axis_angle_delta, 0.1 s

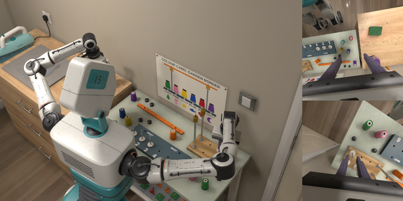R 485 -406 117, 0 0 -100, -21 98 0, 30. L 442 310 326, 9 -1 -100, 14 99 0, 90. Base. Camera -547 -761 1554, 57 43 -70, 56 -83 -6

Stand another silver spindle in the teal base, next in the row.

right position: 0.0 0.0 -1.9; rotation: 0.14 -0.98 -0.17 0.1
left position: 0.0 0.0 0.0
